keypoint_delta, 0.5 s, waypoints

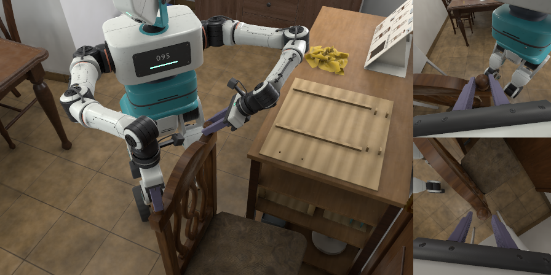R -164 851 577, 0 100 0, 31 0 -95, 52. L -20 890 889, -68 71 21, 29 -1 96, 36. Base. Camera 1880, -2 73 69, 100 3 0

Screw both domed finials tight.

R500500500494501497506501502 L502497498507500521495500479 B500500500
